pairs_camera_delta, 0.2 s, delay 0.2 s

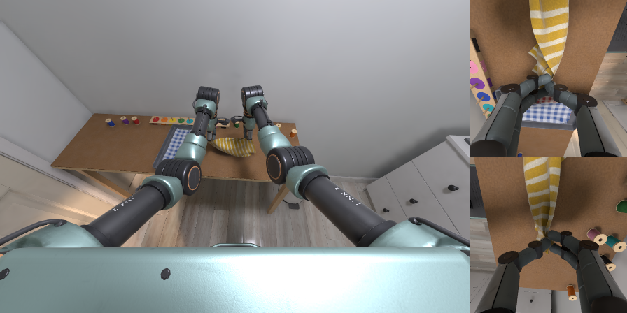R 64 -97 786, 0 56 83, -10 -82 56, 0, tips 0 -5 142, 12 7 145, -12 8 145. L -118 -91 774, -9 55 83, -6 83 -55, 0, tips 0 3 142, 12 -5 145, -12 -5 145. Base. Head 0 56. Camera 712, 0 -56 -83

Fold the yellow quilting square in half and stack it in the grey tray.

R: position x=+5 y=-10 z=-22 rotation rx=+0.4 ry=+1.3 rz=+2.8 thumb thumb_x=+0 thumb_y=+15 thumb_z=-8 index index_x=+0 index_y=-14 index_z=-7 middle middle_x=+0 middle_y=-14 middle_z=-6 | L: position x=-4 y=-14 z=-17 rotation rx=-0.1 ry=+1.2 rz=-5.1 thumb thumb_x=+0 thumb_y=-16 thumb_z=-10 index index_x=+0 index_y=+14 index_z=-7 middle middle_x=+0 middle_y=+14 middle_z=-7 | base forward=+0 left=+0 turn_left=+0.0
